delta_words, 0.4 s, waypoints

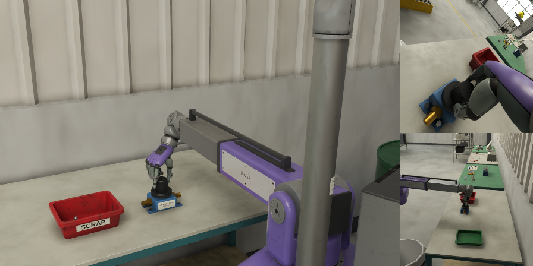R -136 665 1478, 0 100 1, -64 1 -77, 32, tips 15 12 122, 15 83 123, 6 36 86, -9 31 78, -18 32 70. Camera 759, 0 31 95, 100 -1 0

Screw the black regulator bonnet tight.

R left 1 up 1 tipnear 1 ccw 19 close 17t500512500i500487500m500500500r500500499l501500500
